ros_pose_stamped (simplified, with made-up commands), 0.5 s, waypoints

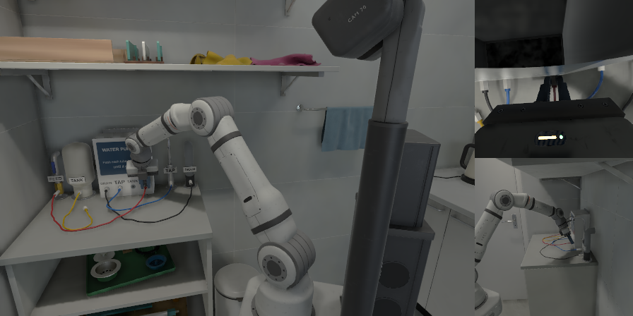R 642 -334 50, 20 -38 -90, -89 -46 0, 14. Base. Camera 45 600 488, 22 -93 -29, -97 -23 1
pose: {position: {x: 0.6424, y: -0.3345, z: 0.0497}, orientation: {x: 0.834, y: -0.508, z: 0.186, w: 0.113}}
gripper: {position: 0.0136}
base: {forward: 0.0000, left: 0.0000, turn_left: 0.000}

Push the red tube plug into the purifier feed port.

pose: {position: {x: 0.6425, y: -0.3345, z: 0.0494}, orientation: {x: 0.834, y: -0.507, z: 0.184, w: 0.113}}
gripper: {position: 0.0265}
base: {forward: -0.0002, left: 0.0000, turn_left: 0.000}
